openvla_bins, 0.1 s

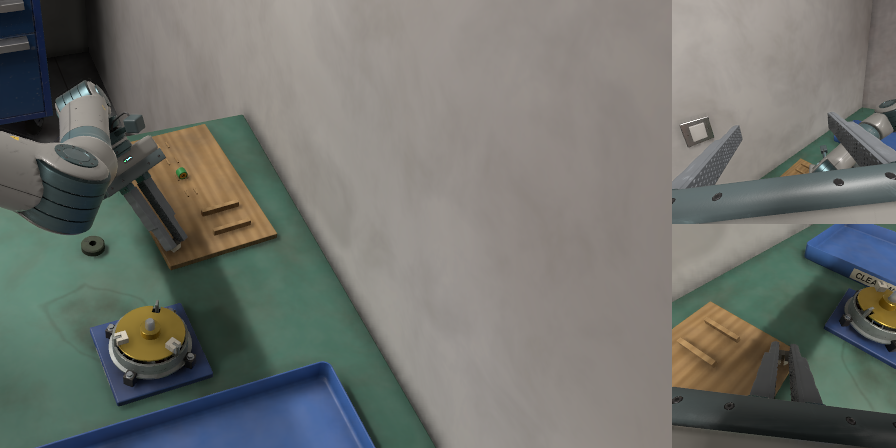R -272 25 1601, 53 82 20, -59 53 -62, 15. L -506 -486 1468, 93 35 -8, -29 61 -73, 128. Camera 1222, 12 -70 -71

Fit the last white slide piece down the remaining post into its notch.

129 121 121 128 132 132 18 128 128 128 128 128 128 255
